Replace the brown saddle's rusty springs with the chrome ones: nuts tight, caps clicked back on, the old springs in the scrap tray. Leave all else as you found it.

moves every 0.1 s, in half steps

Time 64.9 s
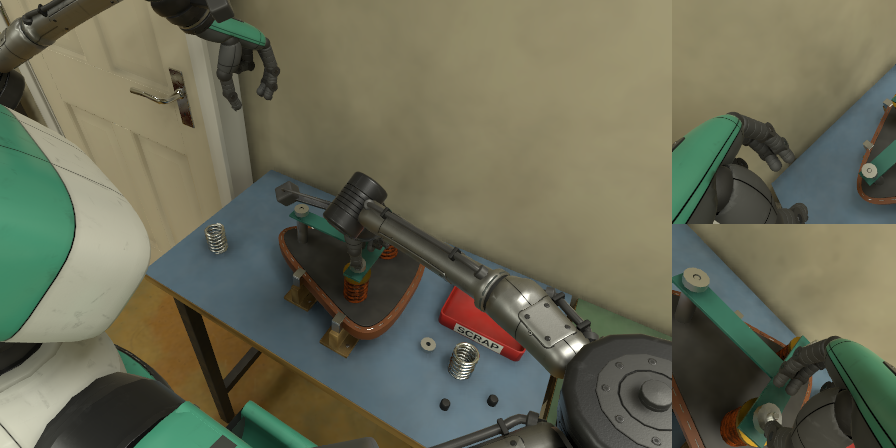C543 R515626375500600499535501594033t517526623i524574625m506574625r490540566l479539560e553565283 L470573409500600501432501427040t515480624i524426625m506425625r490460566l478461559e376563396

R532506528t512519494
R524506544t506520494
R507506551
R491506549t502531493
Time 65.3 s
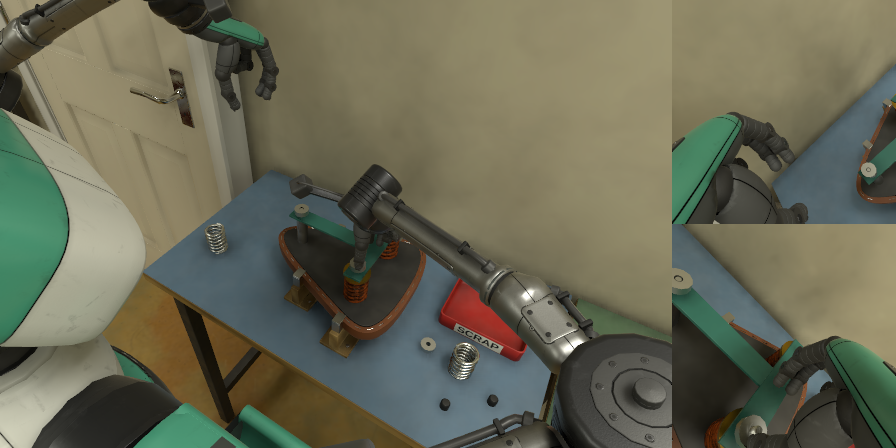C543 R518626380500600498534502594051t522508625i524574625m506574625r490540566l479539560e553565285 L470573409500600501432501427040t515480624i524426625m506425625r490460566l478461559e376563396

R477506535t502538492e488492535
R469504519t505541492e491488521
R468504502t509542492e496492506
R478504487t514540492e501496491
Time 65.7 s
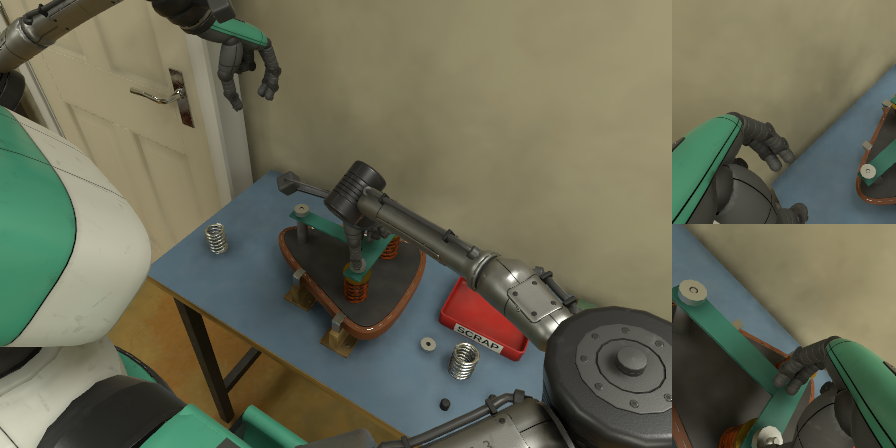C543 R513626380500600499534501594048t506511624i524574625m506574625r490540566l479539560e552564289 L471573409500600501431501427040t515480624i524426625m506425625r490460566l478461559e377563396

R496504480t518536493
R515504479t518531493
R533506491
R545504504t500514495
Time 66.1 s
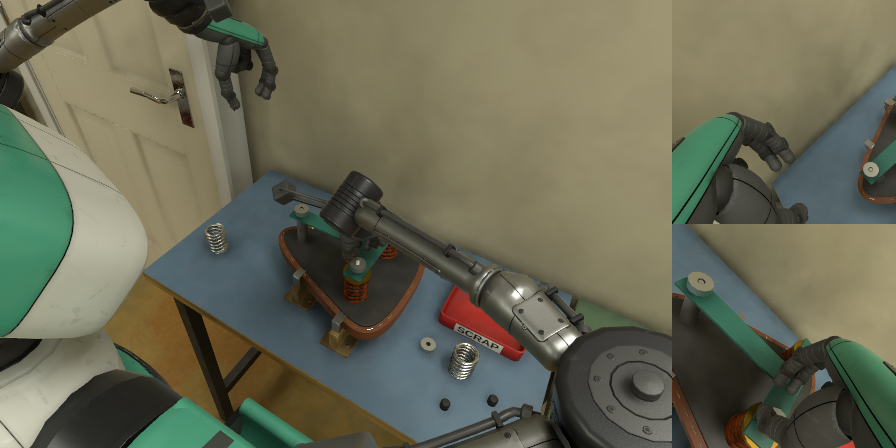C543 R514627377500600499534501594021t530538620i524574625m506574625r490540566l479539560e553565284 L469573410500600500432501427040t515480624i524426625m506425625r490460566l478461559e376563396

R540500521t497503499
R522500530t491484505
R499498535t490477507
R478498532t490479505
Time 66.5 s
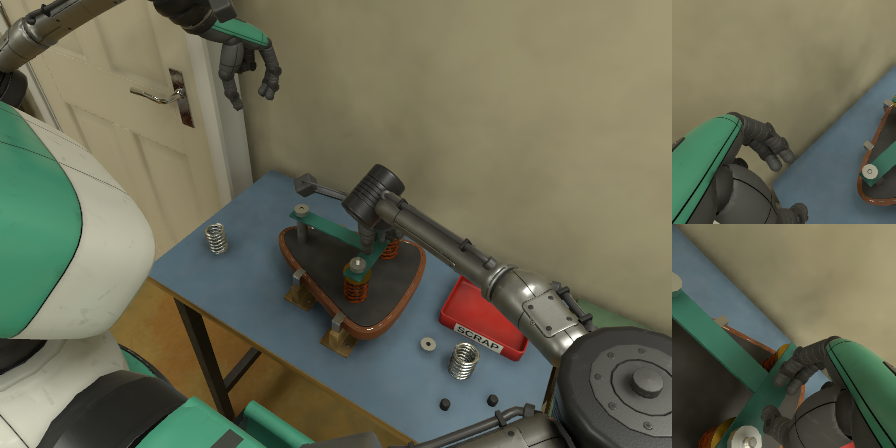C543 R519627382500600500535500594027t520532622i524574625m506574625r490540566l479539560e553565286 L470573410500600501432500427040t515480624i524426625m506425625r490460566l478461559e377563396

R466500518e488488530
R465500499
R472498479
R482500464
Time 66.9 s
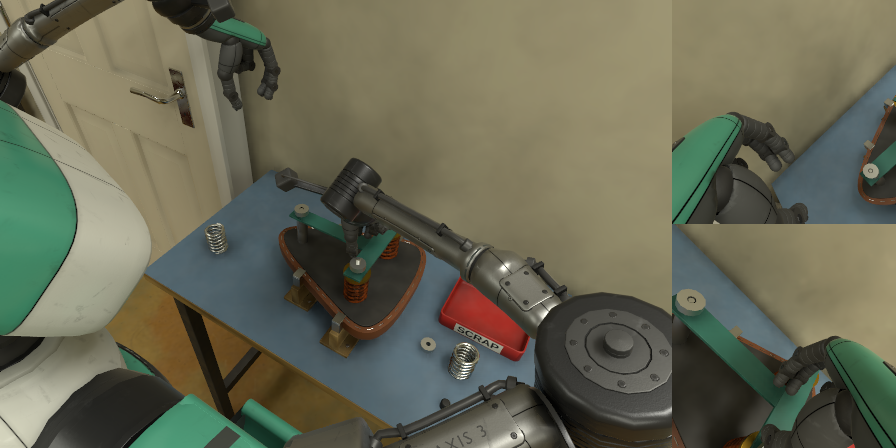C543 R513627383500600500535500594035t516524623i524574625m506574625r490540566l479539560e551564290 L470573410500600500432500427040t515480624i524426625m506425625r490460566l478461559e376563396

R499502460t499494501
R514502460t497490502
R517504466t494489502
R509504473t492492501
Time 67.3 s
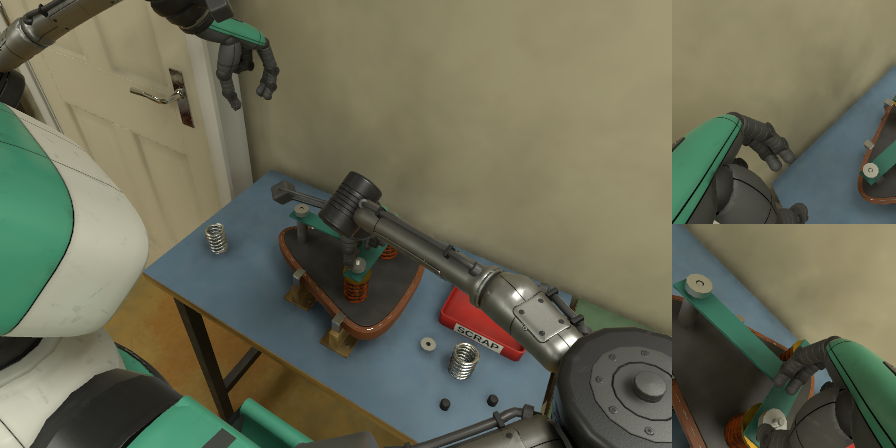C543 R513626377500600500535500594038t519521624i524574625m506574625r490540566l479539560e553565283 L470573410500600500432500427040t515480624i524426625m506425625r490460566l478461559e376563396

R502504484
Rt499502499
Rt502504499
hold
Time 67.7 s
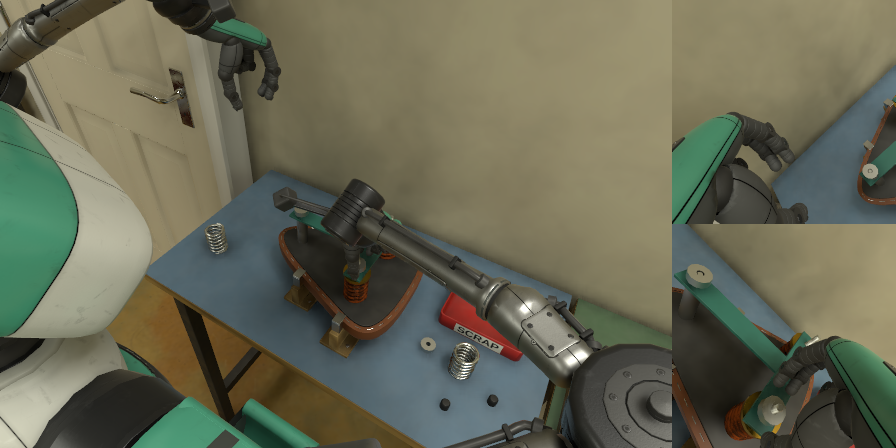C543 R513627374500600500535500594041t514518624i524574625m506574625r490540566l479539560e554565281 L470573410500600500432500427040t515480624i524426625m506425625r490460566l478461559e376563396

R500500500
R501502508
R506504515
R519502516e499498503
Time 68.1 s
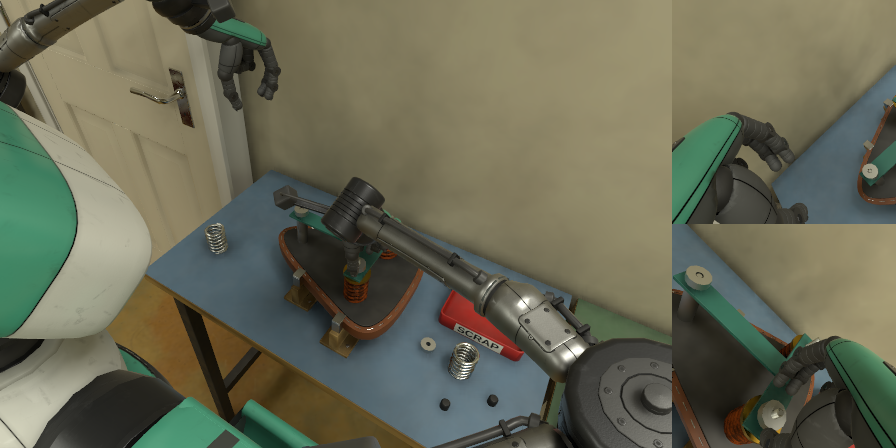C543 R513627375500600500535500594040t515519624i524574625m506574625r490540566l479539560e553566283 L470573410500600501432500427040t515480624i524426625m506425625r490460566l478461559e376563396

R534500515e502500493
R533498524t499504500e501502502
R523500536t499508500e497498519
R501502540t501510500
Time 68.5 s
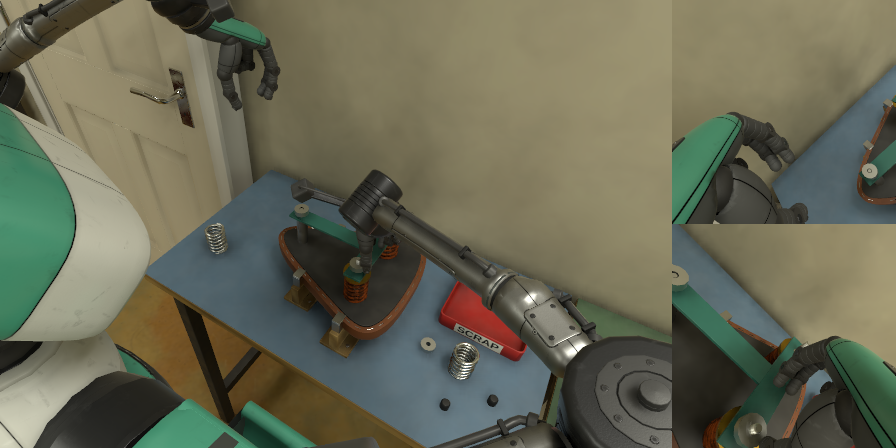C543 R519627379500600500535500594046t513512624i524574625m506574625r490540566l479539560e553565284 L470573410500600501431501427040t515480624i524426625m506425625r490460566l478461559e376563396

R480500538t503510500
R465498520t505508500
R459498499t505503500
R468498478t501498500
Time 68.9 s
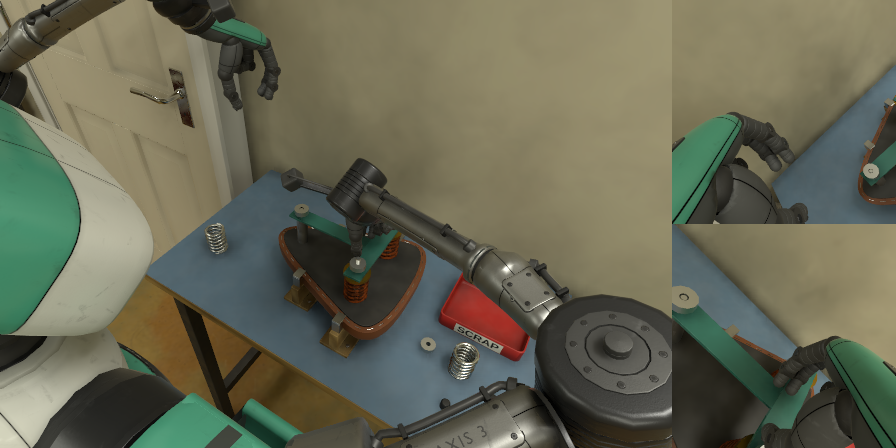C543 R515628385500600499535500594036t515523624i524574625m506574625r490540566l479539560e551564290 L470573411500600500432500427040t515480624i524426625m506425625r490460566l478461559e376563396

R482498464t499496500
R502500461t498493500
R520500464t496491501e510502460
R535502480t493490501
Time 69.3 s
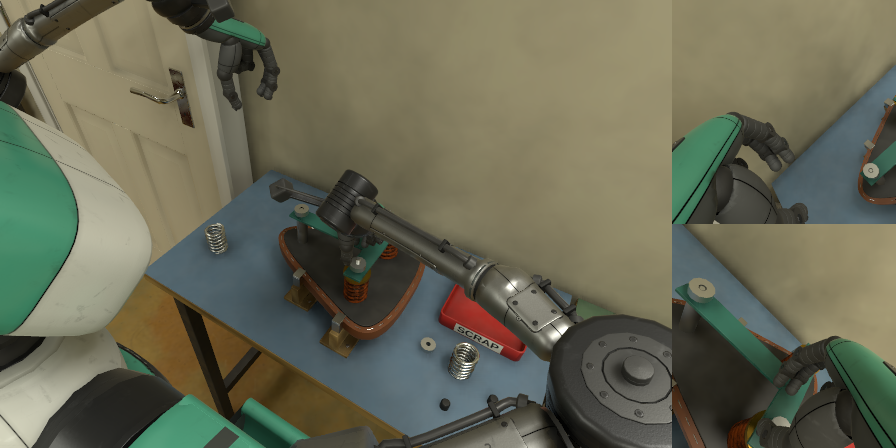C543 R512627378500600500535500594036t523523624i524574625m506574625r490540566l479539560e553564285 L470573410500600500432500427040t515480624i524426625m506425625r490460566l478461559e376563396

R544502498t489492500
R540502519t489499499
R527502535t492505499
R501502540t497507500
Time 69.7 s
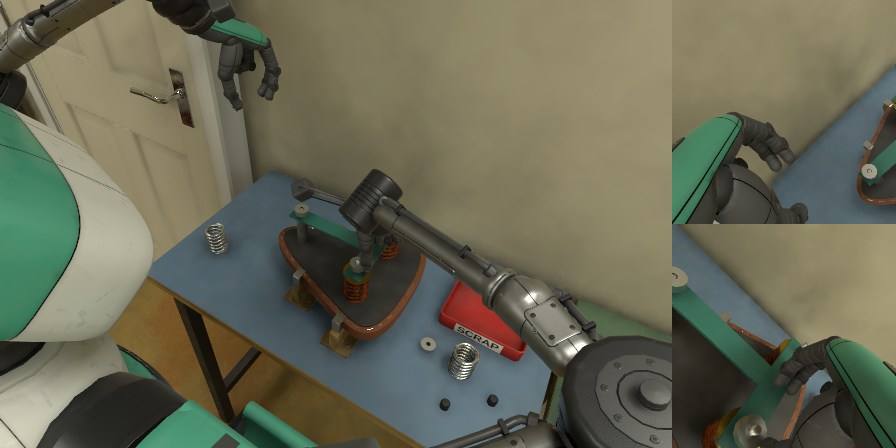C543 R519627379500600500535500594047t511512624i524574625m506574625r490540566l479539560e553565284 L470573410500600501431500427040t515480624i524426625m506425625r490460566l478461559e377563396

R479500534t500507500
R468496517t503505500
R463498498t507503501
R465498477t510499501e497490499
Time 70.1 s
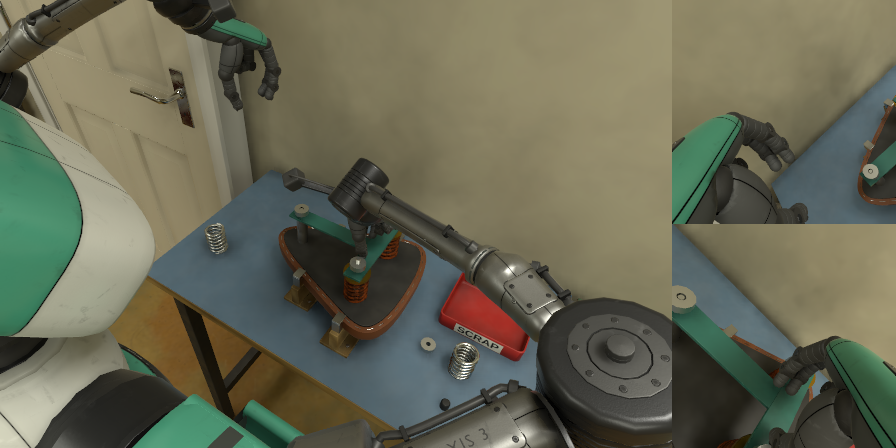C543 R516627385500600500535500594036t507523623i524574625m506574625r490540566l479539560e551565290 L470573410500600500431500427040t515480624i524426625m506425625r490460566l478461559e377563396

R477498464t509496501e502490482
R498500458500500500500t506491502
R517500461t501488502
R534500476t496488502
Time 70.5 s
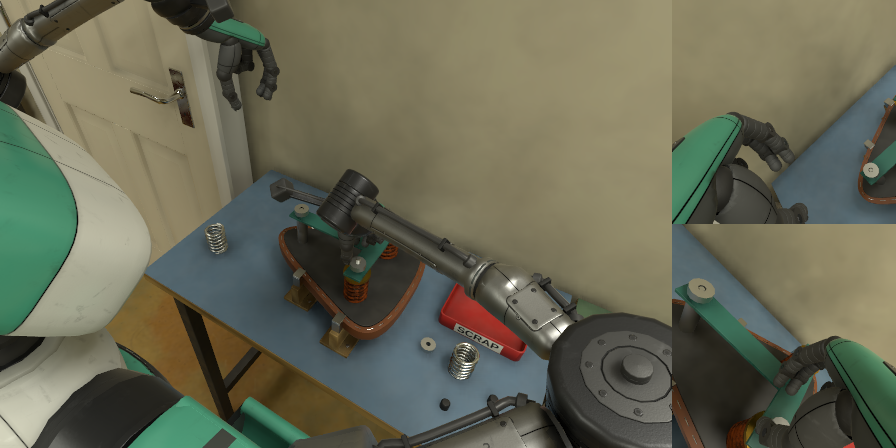C543 R512627378500600501535500594035t524524624i524574625m506574625r490540566l479539560e553564285 L470573410500600500432500427040t515480624i524426625m506425625r490460566l478461559e376563396

R543502496t492490501
R539502517t490496500
R527502535t490504499
R505500541t493510499
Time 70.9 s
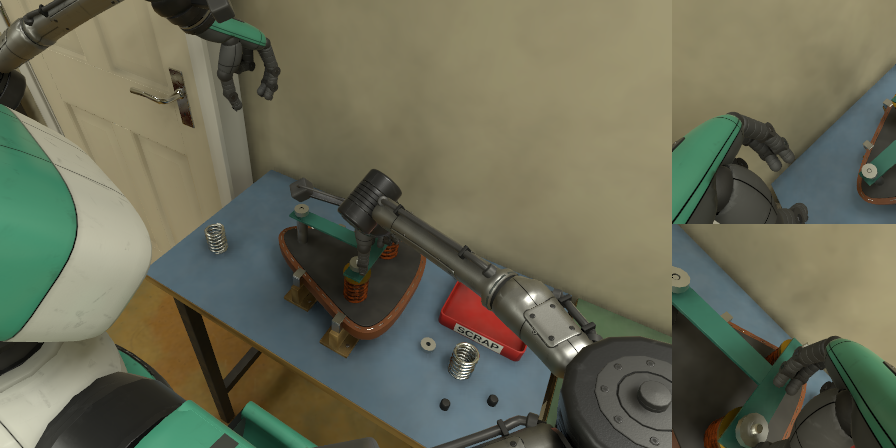C543 R518627379500600500535500594053t516506625i524574625m506574625r490540566l479539560e553566284 L470573410500600501431501427040t515480624i524426625m506425625r490460566l478461559e377563396

R482500537t498513499
R465498520t503513500e489486528
R459498499t507510500
R463498478t509504501
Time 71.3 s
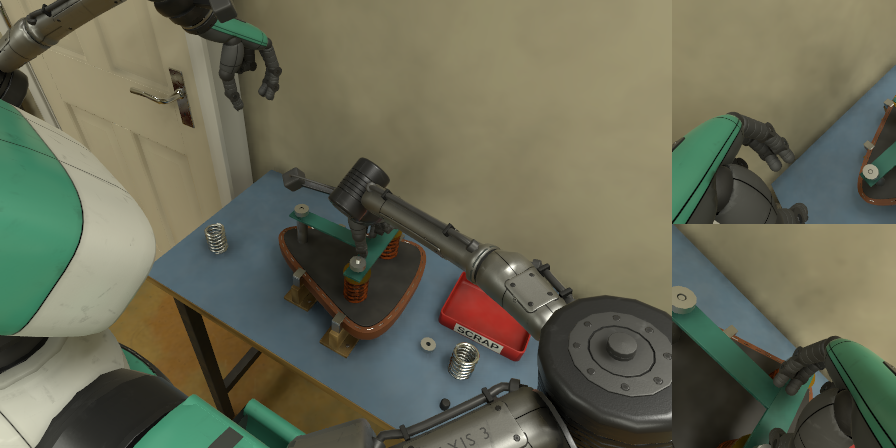C543 R515627384500600500535500594035t509524623i524574625m506574625r490540566l479539560e551564290 L470573410500600500432500427040t515480624i524426625m506425625r490460566l478461559e377563396

R477498464t508499501
R499500460t506494501
R520500462t503488502
R534502476t497486502
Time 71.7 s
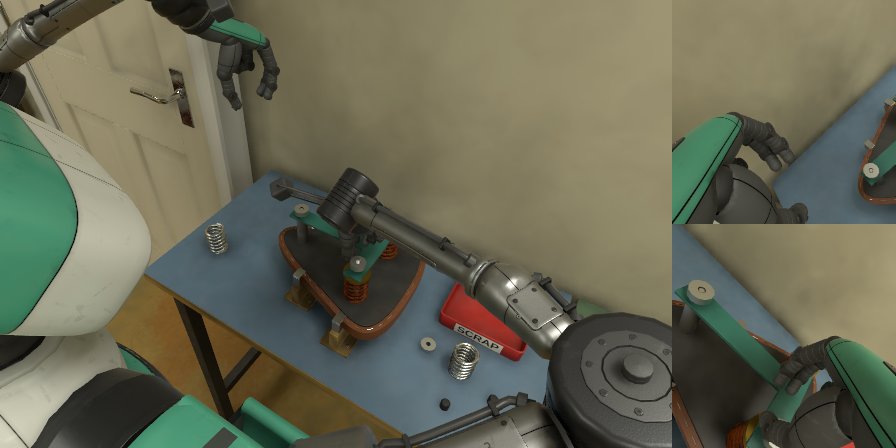C543 R512626378500600501535499594028t525531622i524574625m506574625r490540566l479539560e553564285 L470573411500600500432500427040t515480624i524426625m506425625r490460566l478461559e376563396

R542504492t491484502
R541506512t486484502
R534508527t483489501e496500517
R514512535t482499500e491494532
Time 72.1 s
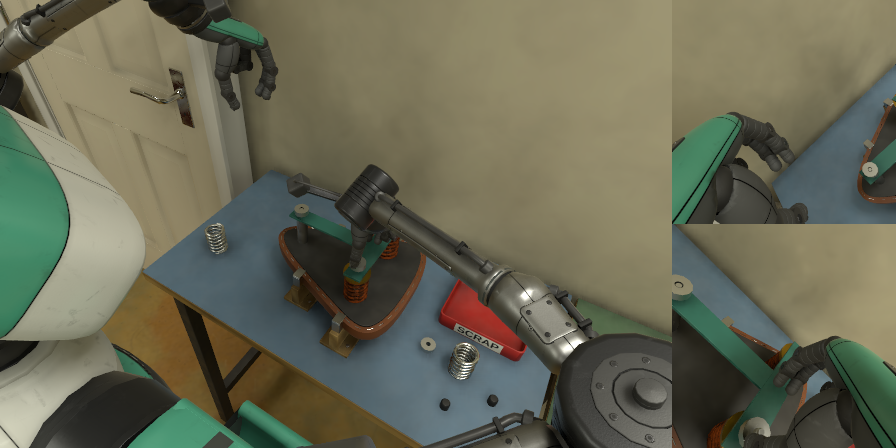C543 R518626380499600500535500594053t525506624i524574625m506574625r490540566l479539560e553565284 L470573410500600501432501427040t515480624i524426625m506425625r490460566l478461559e376563396

R492510535t485508500e489492537
R478510521t484517500
R472508507t489524499
R476508488t495528499
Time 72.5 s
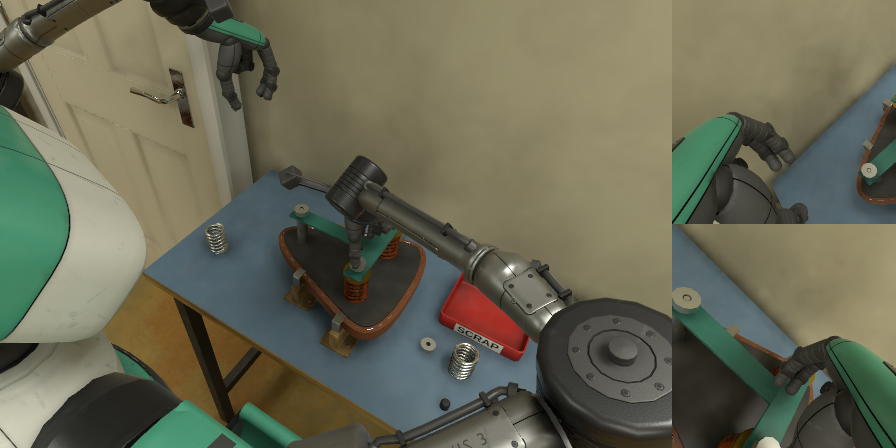C543 R514626383500600499535501594060t508499623i524574625m506574625r490540566l479539560e551563290 L470573409500600501431501427040t515480624i524426625m506425625r490460566l478461559e376563396

R485508474t502529499
R504508466t508527499
R520508469t510523498
R535510484t510518498
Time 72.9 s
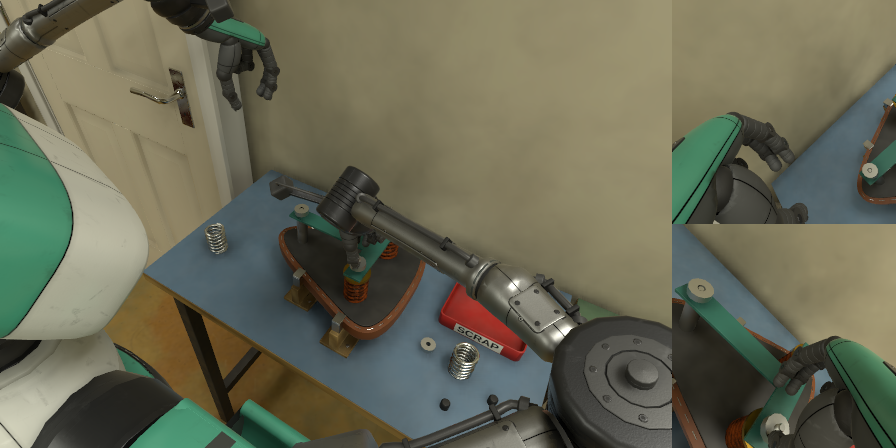C543 R512626378500600500535500594039t507520623i524574625m506574625r490540566l479539560e553564285 L470573410500600501432500427040t515480624i524426625m506425625r490460566l478461559e376563396

R544510502t507513498
R539510523t503511498e501500497
R530512538t499512498
R513512544t497516497
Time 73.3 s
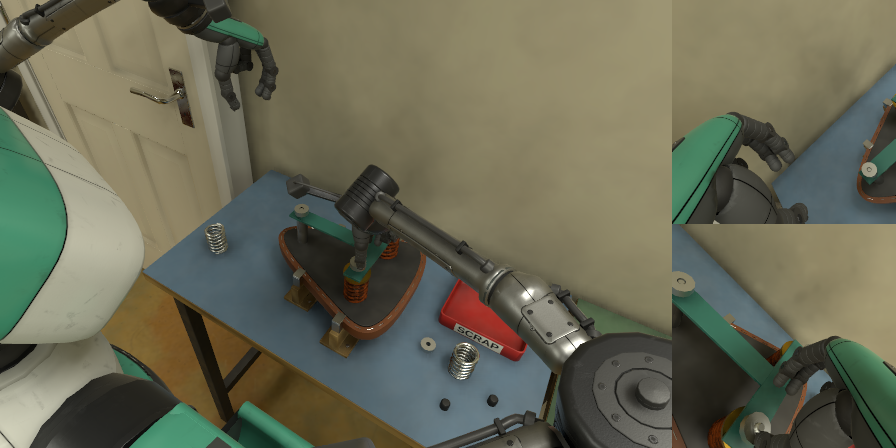C543 R518625379500600499535501594047t517512625i524574625m506574625r490540566l479539560e553564284 L469573409500600501432501427040t515480624i524426625m506425625r490460566l478461559e376563396

R495512543t498523497
R472510528t505522497
R462500502t502498500
R467496476t500488502
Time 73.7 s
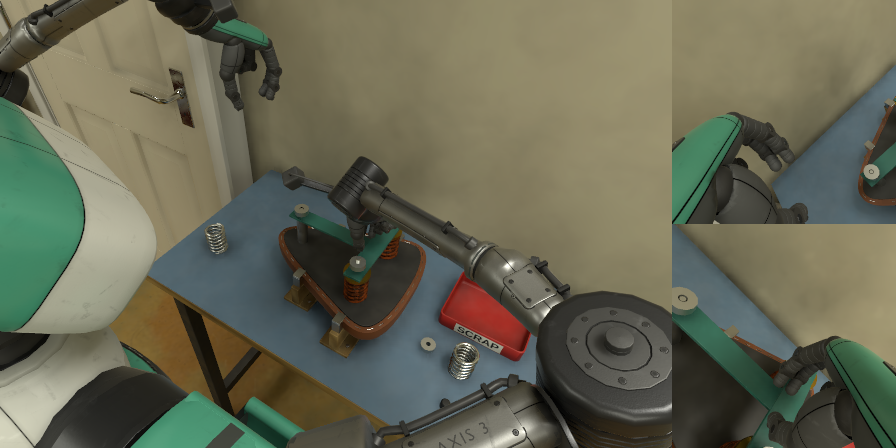C543 R514627385500600499535501594025t515534622i524574625m506574625r490540566l479539560e551564290 L470574411500600500432500427040t515480624i524426625m506425625r490460566l478461559e377563396

R481496462t500486502
R502498461
R518502465t498493501
R516504470t495494501
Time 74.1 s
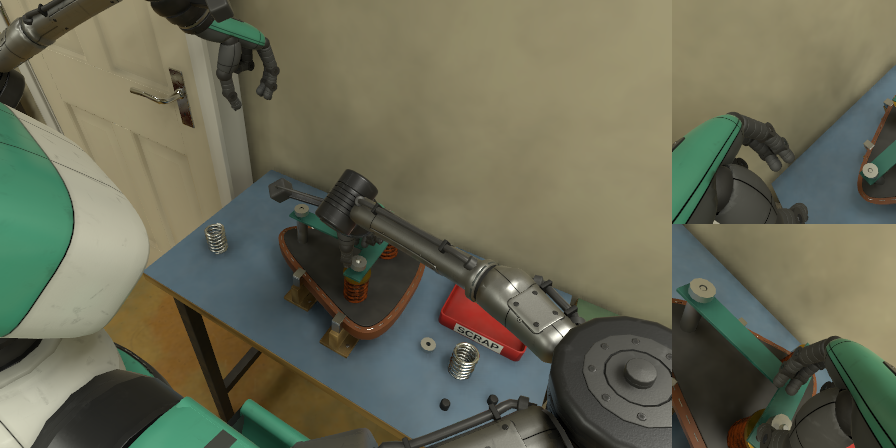C543 R512627377500600500535500594040t519519624i524574625m506574625r490540566l479539560e553564285 L470573410500600500432500427040t515480624i524426625m506425625r490460566l478461559e376563396

R508502476t494498500e504500477
Rt497501500e500494489
R498500494t500502500
hold
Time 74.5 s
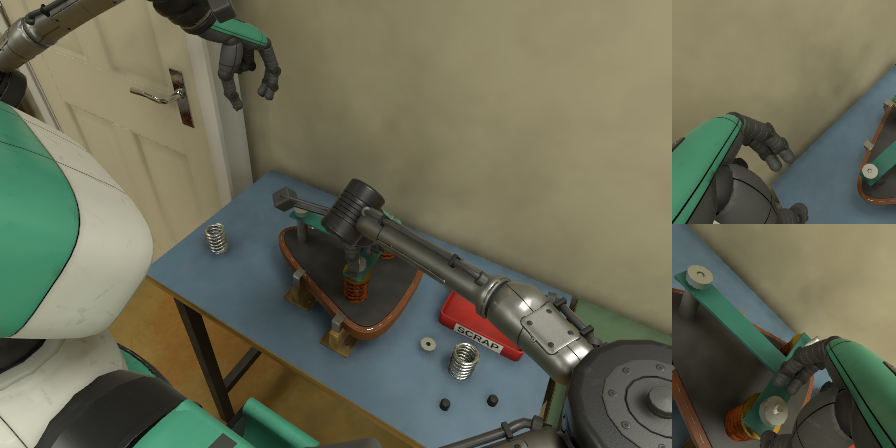C543 R513627374500600500535500594041t514518624i524574625m506574625r490540566l479539560e553564281 L470573410500600500431500427040t515480624i524426625m506425625r490460566l478461559e376563396

hold
R502498499t501501500
hold
R500504500
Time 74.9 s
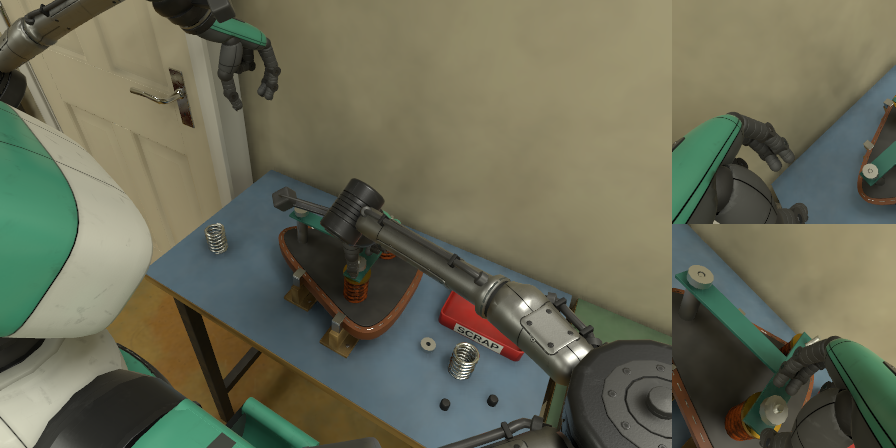C543 R513627374500600500535500594040t515519625i524574625m506574625r490540566l479539560e553564281 L470573410500600500432500427040t515480624i524426625m506425625r490460566l478461559e376563396

R500510500
R500510500
hold
hold
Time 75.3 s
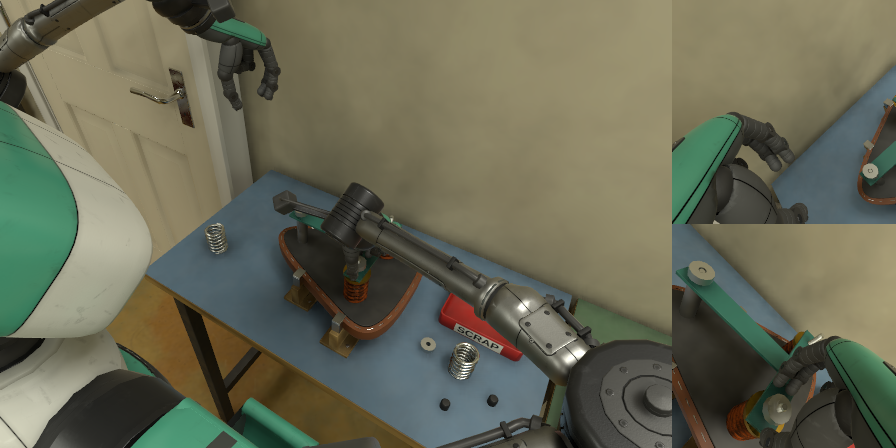C543 R513629374500600500535500594040t515519625i524574625m506574625r490540566l479539560e553565282 L470573410500600500432500427040t515480624i524426625m506425625r490460566l478461559e376563396

hold
Rt500506500i500495500m500495500
Rt500512500i500489500m500490500
Rt500512500i500489500m500489500
Rt500506500i500488500m500489500
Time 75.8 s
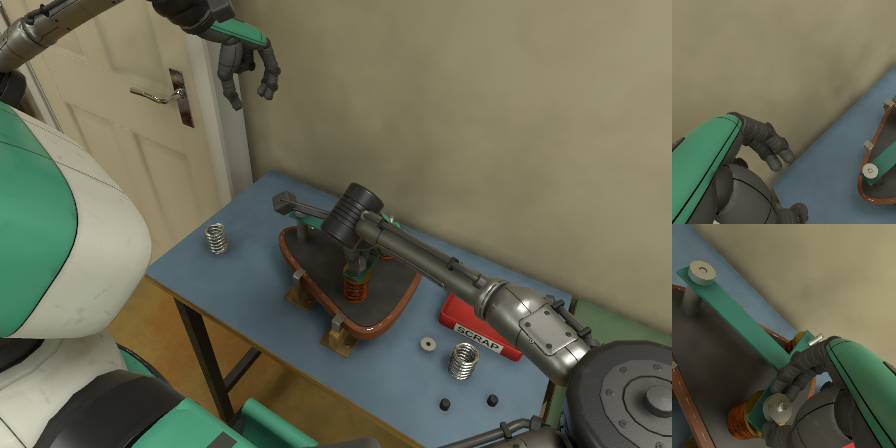C543 R513628374500600500535500594023t515526625i524564625m506564625r490540566l479539560e553565282 L470573410500600500432500427040t515480624i524426625m506425625r490460566l478461559e376563396

Rt501504499i499501500m500501500
Rt501512496i499499498m500500498r500500498l500500498
Rt502523492i498495496m499496496r500500497l500500497
Rt503528490i499490496m499491496l501500497
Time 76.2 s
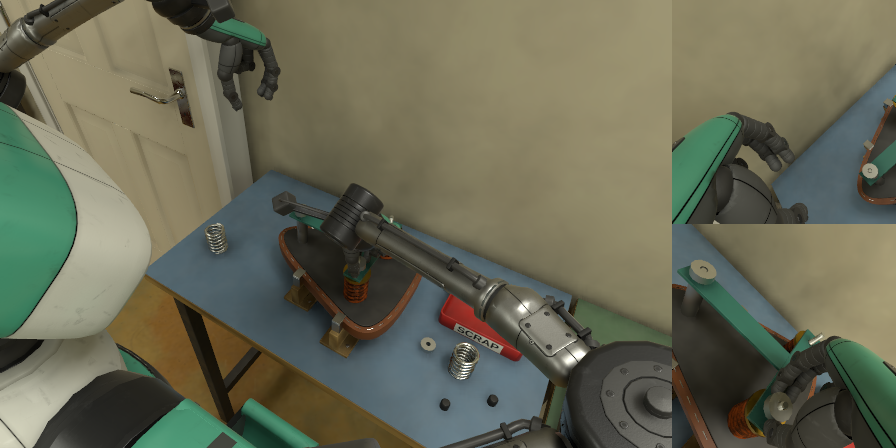C543 R513629373500600500535500594020t515528624i523564624m506563623r490540564l479539558e553565282 L470573410500600501431500427040t515480624i524426625m506425625r490460566l478461559e376563396

Rt503525491m499493497r500500497l501500497
Rt503525491i499488497m500492497r500500497
Rl500500497
Ri498489497r500500497
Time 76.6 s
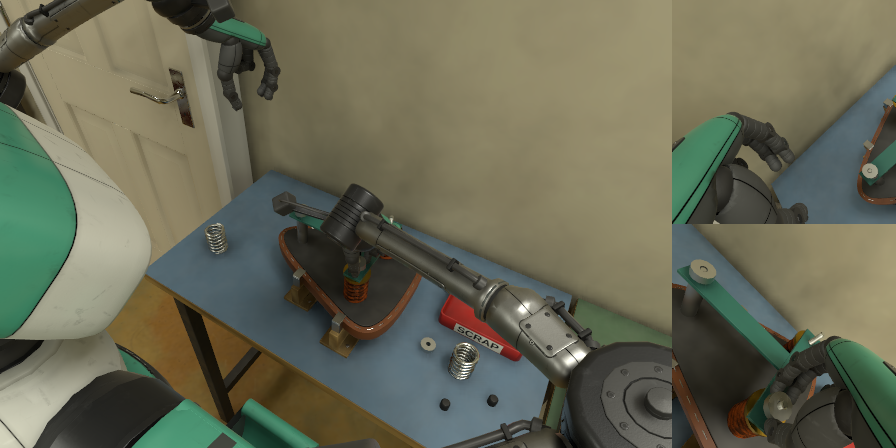C543 R513629373500600500535500594018t515529624i524563625m506562623r490540561l479539555e553565282 L470573410500600501432500427040t515480624i524426625m506425625r490460566l478461559e376563396

Rt503526491m500493498l500500498
Rr500501497l500501498
R501498504500482500500
R503498503500450500500
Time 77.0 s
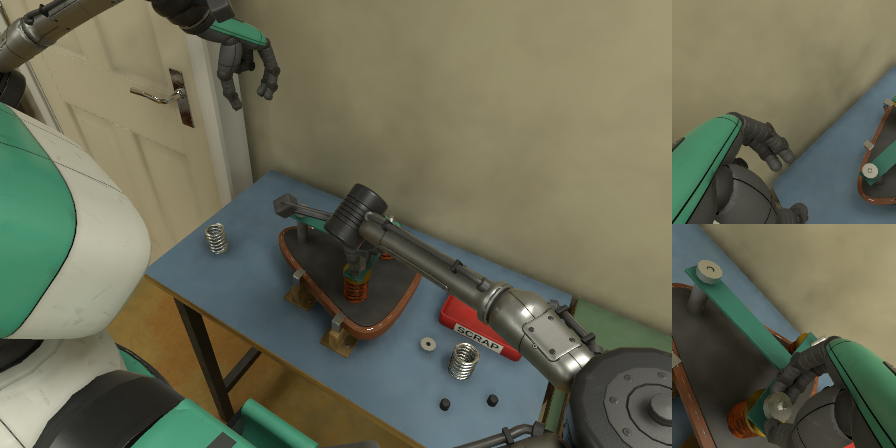C543 R513629373500600499526501597019t515529624i523563625m506562624r490541558l479540553e554565281 L470573410500600500432500427040t515480624i524426625m506425625r490460566l478461559e376563396

R503500503500426500500r499501498l500501499
R503500501500418500500e509522468
R503500501501416502500
R501500502501416502500i498488496r500502499l500501499
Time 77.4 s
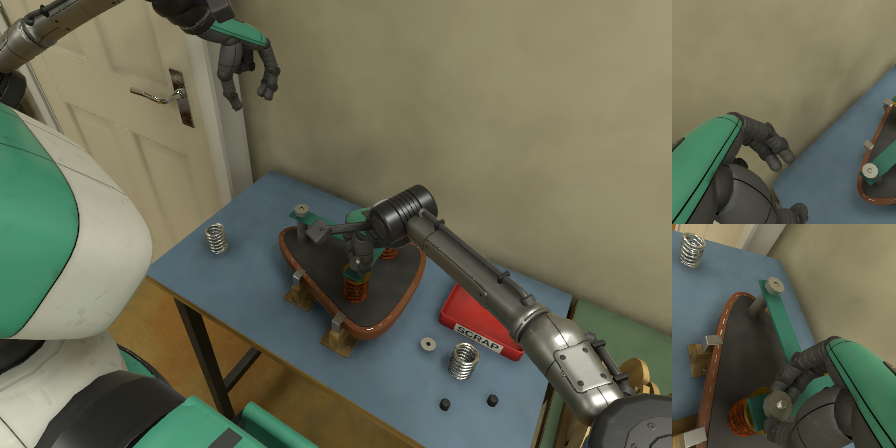C543 R513629373500600499469501595018t515529624i524564625m506562624r490541557l478541552e556570275 L470573410500600500432500427040t515480624i524426625m506425625r490460566l478461559e376563396

R501500502501416502500
R501500502501416502500e502522527
R500500500503434503500
R498500501503466503500t502524491m499491496
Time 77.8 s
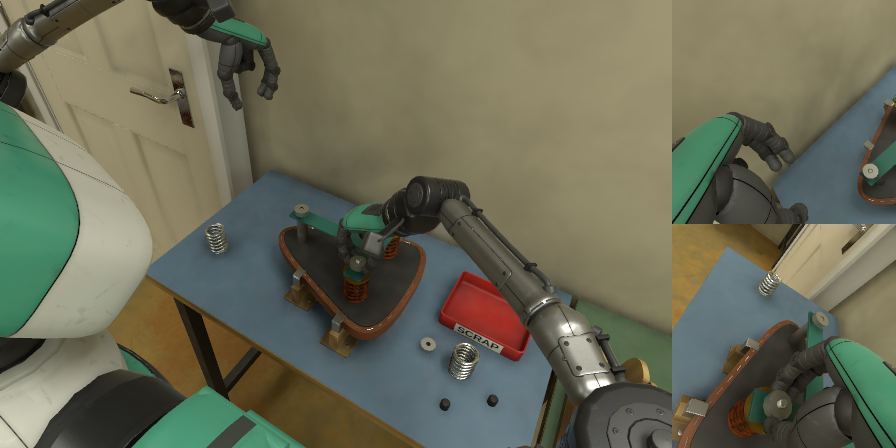C543 R513628374500600500428500570018t516530624i523564625m506562624r490543556l478542551e556575279 L470573410500600501432500427040t515480624i524426625m506425625r490460566l478461559e376563396

hold
R500498500500498500500
hold
hold
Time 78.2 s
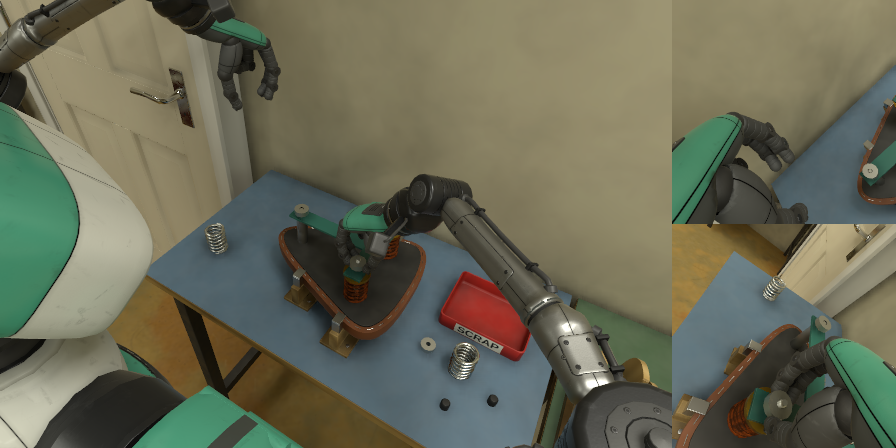C543 R513628374500600500425500566018t516530624i523564625m505562624r490543556l478542551e556576280 L470573410500600500432500427040t515480624i524426625m506425625r490460566l478461559e377563396

Rt500512496i499493498m500496498
R500498500t499500500i500499500m500500501
R500496500t500499500i500501500m500501500
R500496500500506500500t500499500i500502500m500502500
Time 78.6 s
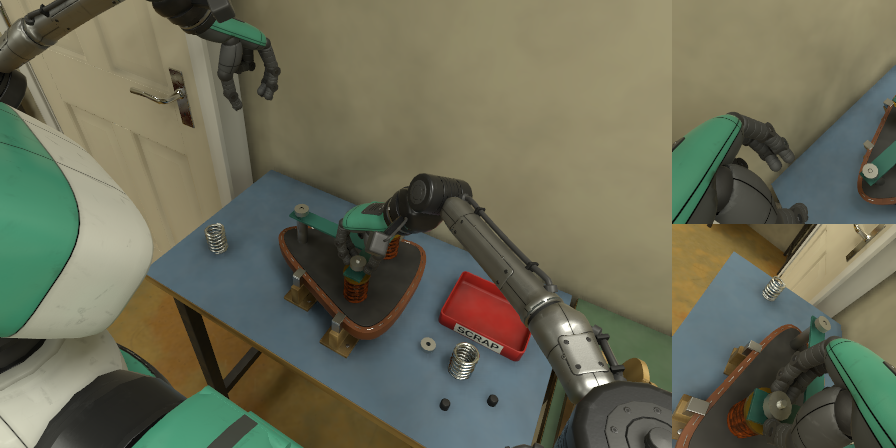C543 R513628374500600500426500567022t515527624i523566625m505563624r490543556l478542551e556575280 L470573410500600500432500427040t515480624i524426625m506425625r490460566l478461559e377563396

R501498502497536499500t500499500i500502500e500478485
R500500500497568499500t500498500i500503500m500503500
R499498498499584498500t500491500i500508500m500509501r500498503l500499503e493458472
R499498498502586499500t500492500r500497504
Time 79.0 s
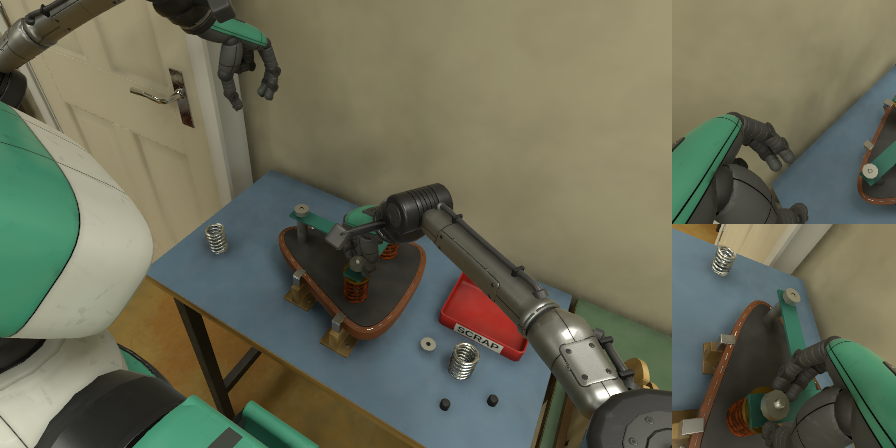C543 R513628374500600499464501593032t515523624i523571625m505569625r490542557l478541552e556570276 L470573410500600500432500427040t515480624i524426625m506425625r490460566l478461559e377563396

R500498500502586499500t500494500i500505500m501507501r500498506l501498506
R498500501500592500500r500499503e498494518
R498498501500596500500r500500502l500500503
R501498508502572499500r500500502l500500502
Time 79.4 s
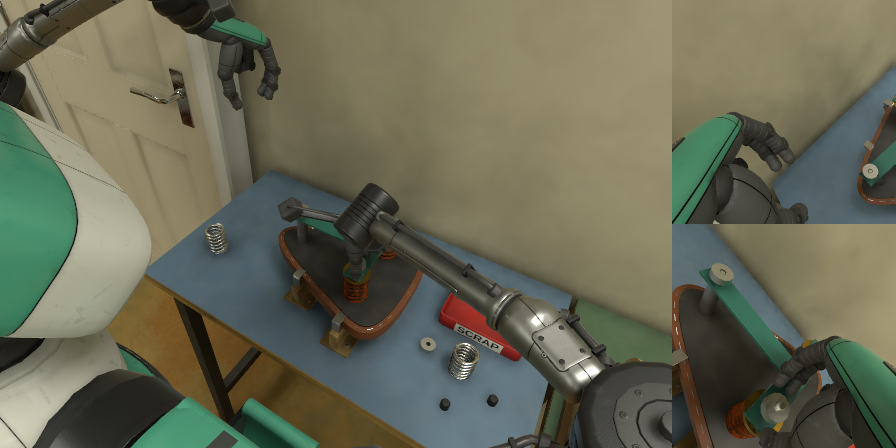C543 R513628374500600500521500598040t515519624i523574625m506574625r490540562l479539557e554566279 L470573410500600501432500427040t515480624i524426625m506425625r490460566l478461559e376563396

R503500514500534500500l500500502
R515502516r500500502
R531502514r500500502
R534500521t500503500r500500502l501500501
